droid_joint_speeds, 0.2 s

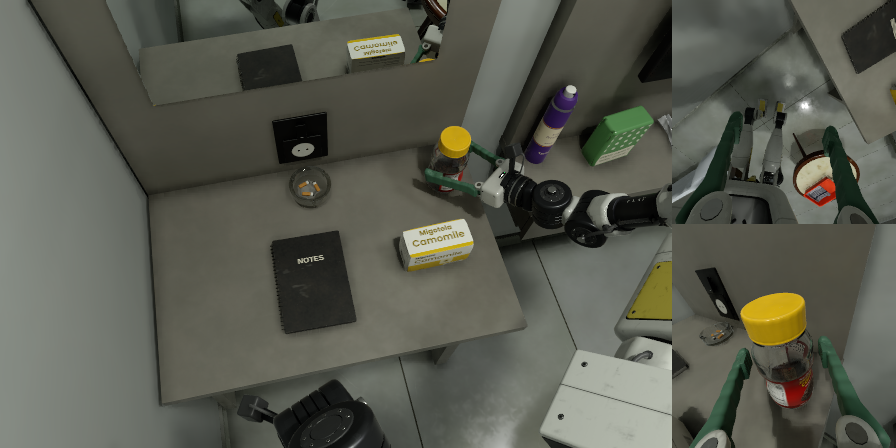R joints 78 95 -110 93 46 -6 93, 509 -756 85, 94 -15 -31, -16 -99 0, 104. L joints 159 -9 -90 100 -75 35 -156, 377 -93 312, -1 0 -100, 0 -100 0, 124. Torso joints 377. Camera 333 -45 1120, 25 -38 -89, -84 -55 0

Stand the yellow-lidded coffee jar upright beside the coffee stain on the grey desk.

[0.00, 0.00, 0.00, 0.00, 0.00, 0.00, 0.00, 0.43, 0.00, 0.00, 0.00, 0.00, 0.00, 0.00, 0.00, 0.00, 0.000]
